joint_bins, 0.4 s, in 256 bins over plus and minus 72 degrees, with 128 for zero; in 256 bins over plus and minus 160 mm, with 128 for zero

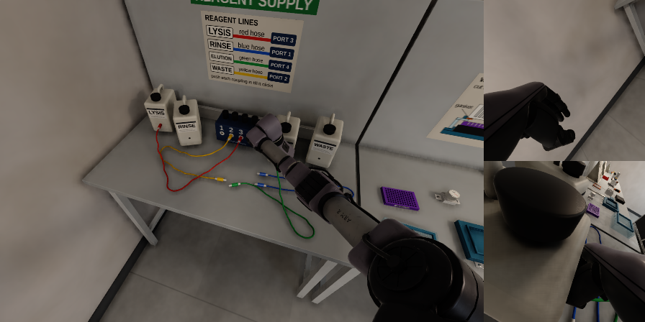R joints 30 43 47 15 -99 142, 386 -722 913, 26 -10 -96, -95 -23 -24, 8, tips 14 36 124, 21 59 125, 5 59 125, -12 42 56, -28 40 51. L joints 10 15 125 0 -95 0, 480 375 1050, 5 26 -96, -100 -3 -5, 23, tips 15 -28 125, 22 -66 125, 5 -66 126, -11 -40 66, -27 -38 59. Torso joints 527. Base. Head -60 48. Camera 199 -67 1638, 33 -58 -75, -86 -50 0

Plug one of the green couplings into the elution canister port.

132 128 123 126 130 126 0 128 128 128 128 128 128 128 128 128 128 128 128 128 128 128 128 128 128 128 128 128 63 128 128 128 128 128 128 128 128 128 128 128 128 128 128 128 128 128 128 128 128 128
